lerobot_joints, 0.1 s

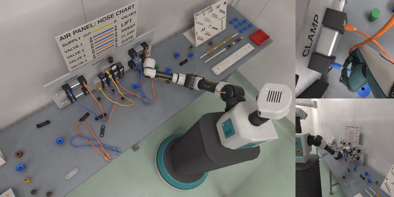R joints 21 41 67 23 -77 153, 482 -626 944, 74 -9 -66, -64 -38 -67, 0, tips 17 37 107, 19 53 109, 7 45 62, -10 43 56, -22 42 51. Torso joints 462. Base. Camera 652 239 2301, -16 -41 -90, -99 13 11
{"j1.pos": 20.9, "j2.pos": 41.0, "j3.pos": 67.2, "j4.pos": 23.5, "j5.pos": -76.9, "j6.pos": 153.2, "grip.pos": 0, "thumb_x.pos": 17.0, "thumb_y.pos": 36.8, "thumb_z.pos": 106.7, "index_x.pos": 18.9, "index_y.pos": 52.8, "index_z.pos": 108.5, "middle_x.pos": 6.6, "middle_y.pos": 45.2, "middle_z.pos": 62.5, "ring_x.pos": -10.3, "ring_y.pos": 43.4, "ring_z.pos": 55.9, "little_x.pos": -22.1, "little_y.pos": 42.2, "little_z.pos": 50.9, "t1.pos": 462.2, "forward.pos": 0.0, "left.pos": 0.0, "turn_left.pos": 0.0}

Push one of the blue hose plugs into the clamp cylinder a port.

{"j1.pos": 20.8, "j2.pos": 41.0, "j3.pos": 67.4, "j4.pos": 23.6, "j5.pos": -77.1, "j6.pos": 153.3, "grip.pos": 0, "thumb_x.pos": 19.1, "thumb_y.pos": 51.7, "thumb_z.pos": 98.5, "index_x.pos": 22.0, "index_y.pos": 38.9, "index_z.pos": 99.3, "middle_x.pos": 6.6, "middle_y.pos": 44.5, "middle_z.pos": 63.2, "ring_x.pos": -10.4, "ring_y.pos": 43.7, "ring_z.pos": 55.7, "little_x.pos": -21.4, "little_y.pos": 41.3, "little_z.pos": 50.7, "t1.pos": 462.2, "forward.pos": 0.0, "left.pos": 0.1, "turn_left.pos": 0.0}
